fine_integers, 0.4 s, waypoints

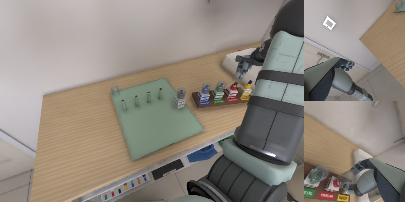R 346 -687 186, 0 0 -100, 65 -76 0, 34, tips 13 15 104, 20 61 105, 5 61 105, -9 36 47. L 457 325 204, 0 0 -100, -100 0 0, 81, tips 13 10 103, 18 -89 104, 3 -89 105, -11 -90 102. Base. Head -33 48. Camera 119 -45 600, 56 -36 -75, -54 -84 0
34555,-68682,18593,29423,10933,39,3412,1257,1470,10431,2004,6147,10497,512,6139,10518,-871,3556,4718,45707,32477,20402,22204,-22212,-29,8060,1262,1028,10332,1775,-8898,10428,336,-8947,10526,-1055,-9014,10208,0,0,0,-5742,8448

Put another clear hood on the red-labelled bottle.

34230,-70109,17723,29526,10553,-56,1921,1349,3246,10064,1895,5277,10325,503,5164,10218,-868,3520,4788,45722,32538,20376,22204,-22208,-22,8060,1259,1026,10332,1776,-8897,10428,336,-8946,10526,-1057,-9014,10208,-2,7,-3,-5742,8448
